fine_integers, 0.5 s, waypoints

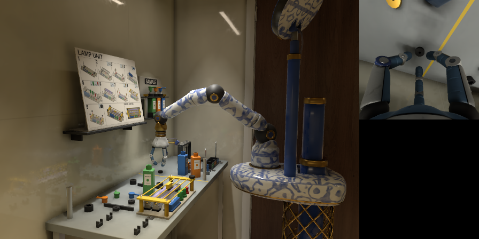R 605 110 59, 2 -3 -100, 16 99 -3, 35, tips 0 -26 147, 22 13 147, -22 13 146. Base. Camera -34 1514 430, 35 -93 -8, -94 -35 0
60526,10997,5902,2473,31060,-425,3543,0,-2596,14651,2237,1308,14682,-2185,1269,14624,0,0,0

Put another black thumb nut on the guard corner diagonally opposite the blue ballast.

60570,11062,1463,837,31434,-8,3530,0,-2580,14656,2337,1308,14682,-2286,1369,14624,3,4,0
